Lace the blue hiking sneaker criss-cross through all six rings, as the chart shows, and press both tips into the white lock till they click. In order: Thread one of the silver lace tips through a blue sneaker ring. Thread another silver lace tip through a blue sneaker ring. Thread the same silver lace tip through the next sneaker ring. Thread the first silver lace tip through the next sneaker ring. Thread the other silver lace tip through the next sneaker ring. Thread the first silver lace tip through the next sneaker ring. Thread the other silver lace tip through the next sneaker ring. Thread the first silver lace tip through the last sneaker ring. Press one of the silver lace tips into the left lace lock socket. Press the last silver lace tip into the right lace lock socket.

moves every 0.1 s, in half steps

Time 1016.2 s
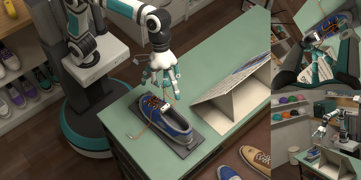C555 R514724411507590458573524564000t500494635i589471645m504504636r493504634l411471645e429677500

hold
hold
hold
hold
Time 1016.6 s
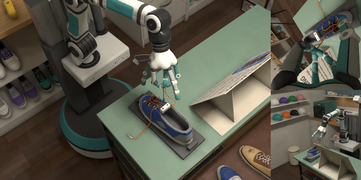C555 R514724411507590458573524564000t500494635i589471645m504504636r493504634l411471645e429677500

hold
hold
hold
hold
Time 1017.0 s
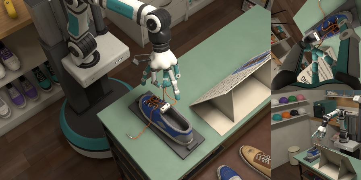C555 R514724411507590458573524564000t500494635i589471645m504504636r493504634l411471645e429677500

R496498502
hold
R498500502
hold
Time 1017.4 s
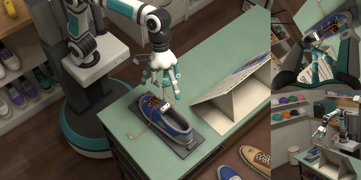C555 R514724411507590458573524564000t500494635i589471645m504504636r493504634l411471645e429677500

R498502500
hold
R496500500
R496500500
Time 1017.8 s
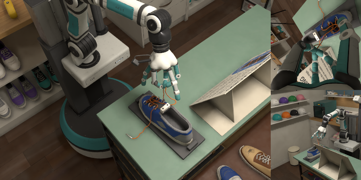C555 R514725411507590458573524564000t500494635i589471645m504504636r493504634l411471645e429677500

R496502500
R496502500
hold
R498500500
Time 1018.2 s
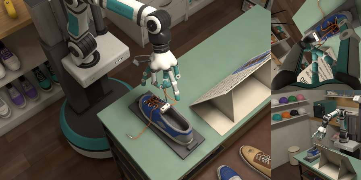C555 R514726411507590458573524564000t500494635i589471645m504504636r493504634l411471645e429677500

hold
hold
hold
hold
